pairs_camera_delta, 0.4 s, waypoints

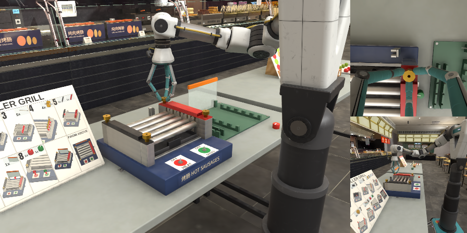R -44 -74 1237, 1 93 37, 96 -11 24, 19, tips 0 -15 198, 14 8 199, -14 9 199. Base. Camera 1326, -2 -93 -37

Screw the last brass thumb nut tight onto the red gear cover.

position x=+1 y=+0 z=+0 rotation rx=+0.1 ry=+4.4 rz=+1.2 grip=-15 thumb thumb_x=+0 thumb_y=+17 thumb_z=-6 index index_x=-21 index_y=-13 index_z=-9 middle middle_x=+22 middle_y=-12 middle_z=-9 | base forward=+0 left=+0 turn_left=+0.0
